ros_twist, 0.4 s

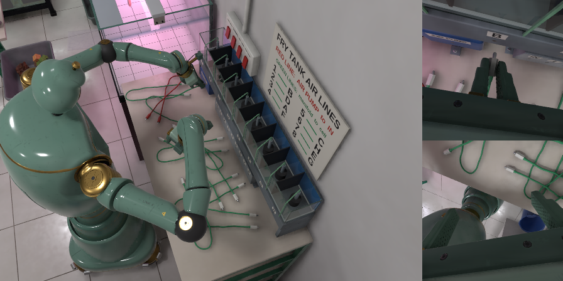R 356 -242 255, -8 25 -96, 24 -93 -27, 110. L 663 60 127, 51 -16 -84, -30 -95 1, 12. Base. Camera 46 -800 1351, 33 41 -85, 80 -60 2

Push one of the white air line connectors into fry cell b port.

right_twist: {linear: {x: 0.000, y: 0.000, z: 0.000}, angular: {x: 0.00, y: 0.00, z: 0.00}}
right_gripper: {position: 0.110}
left_twist: {linear: {x: 0.018, y: 0.000, z: -0.004}, angular: {x: 0.00, y: 0.00, z: 0.00}}
left_gripper: {position: 0.000}
cmd_vel: {linear: {x: 0.000, y: 0.000}, angular: {z: 0.000}}
